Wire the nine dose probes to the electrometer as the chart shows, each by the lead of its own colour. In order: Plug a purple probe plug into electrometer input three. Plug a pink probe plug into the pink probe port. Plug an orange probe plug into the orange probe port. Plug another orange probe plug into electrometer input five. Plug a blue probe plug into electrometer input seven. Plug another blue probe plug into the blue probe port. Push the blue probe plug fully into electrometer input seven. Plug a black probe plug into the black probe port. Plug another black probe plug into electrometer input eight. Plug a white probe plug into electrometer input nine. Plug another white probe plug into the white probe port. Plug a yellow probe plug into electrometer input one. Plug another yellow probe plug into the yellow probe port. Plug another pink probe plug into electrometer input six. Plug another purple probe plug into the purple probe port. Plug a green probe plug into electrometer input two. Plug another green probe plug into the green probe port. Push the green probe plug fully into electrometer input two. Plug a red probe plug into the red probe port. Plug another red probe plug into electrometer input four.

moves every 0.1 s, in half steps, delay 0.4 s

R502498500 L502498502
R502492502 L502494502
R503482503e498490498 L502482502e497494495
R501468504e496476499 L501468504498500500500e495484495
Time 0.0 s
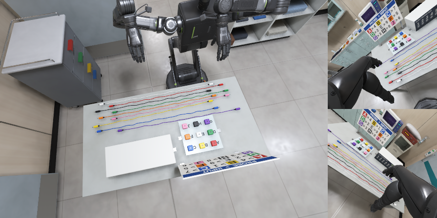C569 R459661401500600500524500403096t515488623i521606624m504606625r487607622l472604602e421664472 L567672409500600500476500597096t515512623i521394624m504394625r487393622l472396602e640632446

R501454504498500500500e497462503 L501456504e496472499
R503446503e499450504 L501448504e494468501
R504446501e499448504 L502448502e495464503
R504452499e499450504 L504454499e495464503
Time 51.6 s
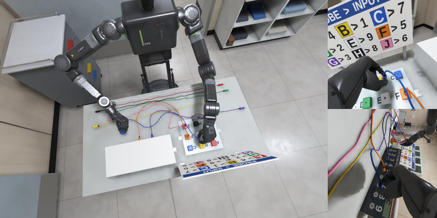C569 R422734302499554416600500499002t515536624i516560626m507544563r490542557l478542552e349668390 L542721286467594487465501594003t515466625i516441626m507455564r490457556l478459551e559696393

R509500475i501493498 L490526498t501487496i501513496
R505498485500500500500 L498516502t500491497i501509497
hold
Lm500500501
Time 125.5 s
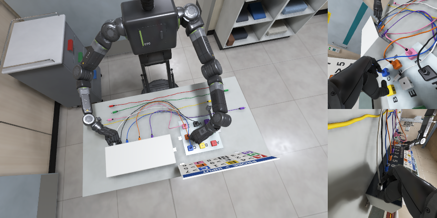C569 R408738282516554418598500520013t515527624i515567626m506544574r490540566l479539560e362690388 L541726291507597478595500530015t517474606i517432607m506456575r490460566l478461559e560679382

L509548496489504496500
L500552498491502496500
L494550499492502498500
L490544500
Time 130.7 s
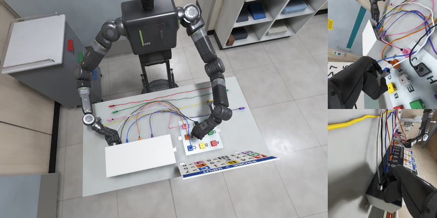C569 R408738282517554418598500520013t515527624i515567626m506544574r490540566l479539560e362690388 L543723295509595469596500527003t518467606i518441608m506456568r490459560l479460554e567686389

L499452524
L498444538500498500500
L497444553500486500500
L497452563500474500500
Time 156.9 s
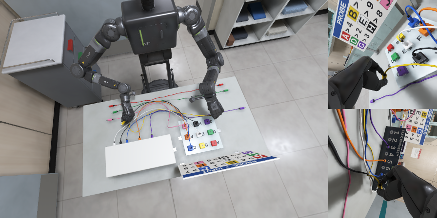C569 R423731319447554435578500437003t515533625i516558626m506544563r490542557l478542551e358689393 L569724328530595507470502595002t515464624i515439625m506455564r490458557l478458551e576704417

R594502499500462498500t502514496i502486495e532506464 L487492434487498534500t501485495i502515495l500500499
R595504495500460500500t502516495i503484494 L483496433486498536500t502483494i503516494
R596506492500462500500t502517494i503483493l500500499 L479502432486498536500
R599508488500462498500 L475506433486496536500
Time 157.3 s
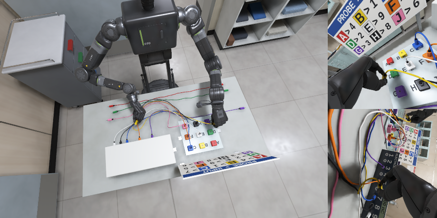C569 R447731319470554421594501465004t515533624i516558626m506545563r490543556l478542551e364693389 L566720311500600498467502594002t514464624i516440626m506455563r490457556l478458551e571702408

R596514481500462498500 L472516437489496534500
R589518474500464500500i503484494 L467524442489498532500
R569520463500470500500 L468532457488498528500
R549520459500478498500 L473536472491498523500
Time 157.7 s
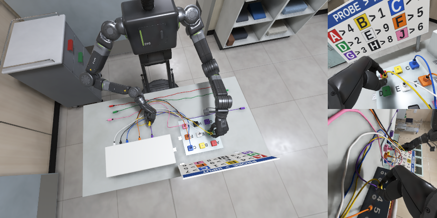C569 R469732317493554416600501492003t515533624i516557626m506545563r490543556l478542551e372695380 L561721296473596489465501594001t514464624i516440625m506455563r490457556l478458551e565700400

R526512463500488498500 L482534486495498513500t502486495i501513496
R512504472t501515495i502486495 L487526493t502487495i501511496
R503500486t501512497 L496514501t502492498i501506498
Rt500507498i501491497 Lt502493498l501500501
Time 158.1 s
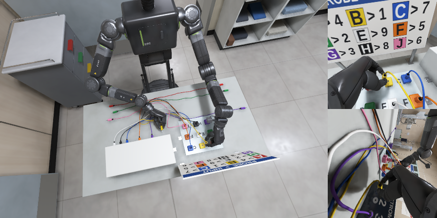C569 R487737310513554417599501516003t516533624i517557626m506545563r490543556l478542551e383693370 L554726284452586482464500593001t514464624i516440625m506455563r490457556l478458551e558697393

R500498502l501500501 Li501507498m500500501
Rm500500501 L500498502r500500501
Rr500500501
hold
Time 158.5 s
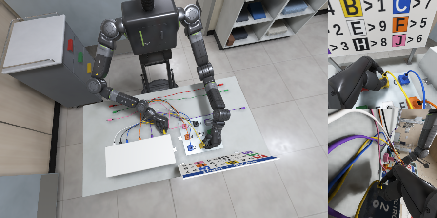C569 R489738305517554418598500520003t515533624i517557626m506545563r490543556l478542551e388691366 L551731282449584480463500593002t514464624i516440625m506455563r490457556l478458551e556698392

L498496502
R499498504 L498494502
L498496502
hold
hold
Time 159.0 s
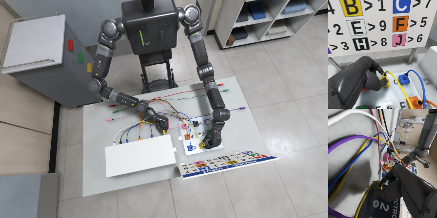C569 R489738305517554418598500520004t515532624i517557626m506545563r490543557l478542551e388691366 L552731282449584480463500593002t515464624i516440625m506455563r490457557l478458551e556698392

hold
R502498498 L500500502t501491497
R505498495t501510498i501490497r500500499 L502502502
R506498493 L502504502r499500499
R504498491 L502506502
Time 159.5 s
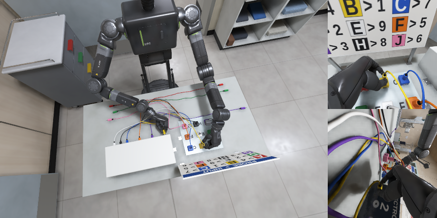C569 R489739305517554418598500520004t515532624i517557626m506545564r490543557l478542551e388691366 L551731282449584480463500593002t515464624i516440625m506455563r490457557l478458551e556698392

R502498490m500500499 L500508502
R502496490t501512497i502489497 L498508502
Rt500514496i502488496 L500508502t501490497i501509497m500500499
R500498492t500516495i502486495 Lt501489497i502511497
